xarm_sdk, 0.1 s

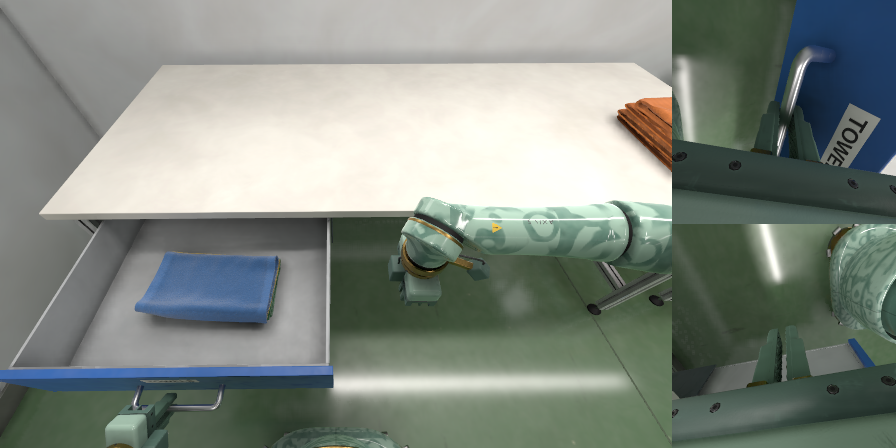R 389 -134 815, 3 0 -100, -100 1 -3, 7. L 218 320 684, 67 1 -74, 74 1 67, 12. Base. Head 0 52. Camera 158 0 1322, 62 0 -79, 0 -100 0
right.set_servo_cartesian([389.5, -134.1, 814.8, -178.2, 0.2, -90.7])
right.set_gripper_position(53)
left.set_servo_cartesian([217.7, 319.5, 684.0, 138.0, 0.1, 90.8])
left.set_gripper_position(91)
base.move(0.0, 0.0, 0.0)
head.move(0.0, 52.0)

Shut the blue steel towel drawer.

right.set_servo_cartesian([390.0, -133.8, 814.5, -178.2, 0.2, -90.7])
right.set_gripper_position(65)
left.set_servo_cartesian([232.9, 320.0, 684.7, 137.8, 0.0, 90.8])
left.set_gripper_position(2)
base.move(0.1, -0.1, 0.0)
head.move(-0.2, 52.0)
